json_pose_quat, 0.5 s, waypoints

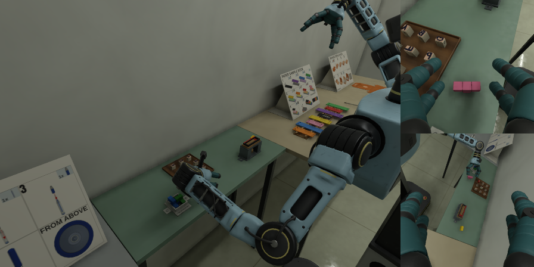R 416 -174 564, -8 76 -64, 81 43 41, 112, tips 19 -66 131, 19 66 131, -19 66 131, -19 -66 131. L 450 339 71, 37 -69 -62, -88 -47 0, 65, tips 19 40 131, 19 -41 131, -19 -41 131, -19 41 131. Base. Camera -94 798 688, 68 -53 -51, -60 -80 2
{"right": {"position": [0.416, -0.174, 0.564], "rotation": [0.223, -0.397, -0.814, -0.360], "gripper": 0.112, "thumb": [0.019, -0.066, 0.131], "index": [0.019, 0.066, 0.131], "middle": [-0.019, 0.066, 0.131], "ring": [-0.019, -0.066, 0.131]}, "left": {"position": [0.450, 0.339, 0.071], "rotation": [0.225, 0.772, -0.461, 0.376], "gripper": 0.065, "thumb": [0.019, 0.040, 0.131], "index": [0.019, -0.041, 0.131], "middle": [-0.019, -0.041, 0.131], "ring": [-0.019, 0.041, 0.131]}, "base": [0.000, 0.000, 0.000]}

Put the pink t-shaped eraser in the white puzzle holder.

{"right": {"rotation": [0.223, -0.396, -0.814, -0.361]}, "left": {"position": [0.454, 0.333, 0.045], "rotation": [0.221, 0.776, -0.455, 0.377], "gripper": 0.055, "thumb": [0.019, 0.036, 0.131], "index": [0.019, -0.036, 0.131], "middle": [-0.019, -0.036, 0.131], "ring": [-0.019, 0.035, 0.131]}, "base": [0.001, 0.000, -0.001]}
